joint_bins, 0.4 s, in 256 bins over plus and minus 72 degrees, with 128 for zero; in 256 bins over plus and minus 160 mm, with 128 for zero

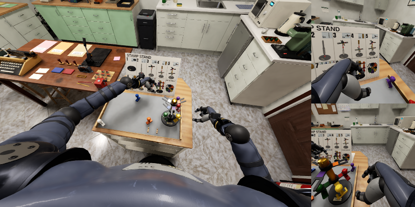R joints -18 32 -5 136 25 -58 57, 411 -180 185, 18 57 -80, 96 -28 1, 26, tips 15 19 124, 15 76 126, 6 44 74, -10 40 66, -21 40 59. L joints 39 36 -54 86 62 -34 45, 605 82 155, -3 -69 -72, -100 4 0, 26, tips 15 -18 125, 15 -75 125, 6 -44 74, -10 -40 66, -22 -39 59. Torso joints 878. Base. Head 8 57. Camera 119 10 716, 54 8 -84, 14 -99 0

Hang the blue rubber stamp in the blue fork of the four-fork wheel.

128 128 128 128 128 128 128 69 128 128 128 128 128 128 128 128 128 128 128 128 128 128 128 106 130 148 142 82 124 172 70 128 128 128 128 128 128 128 128 128 128 128 128 128 128 128 128 128 128 128 128 128
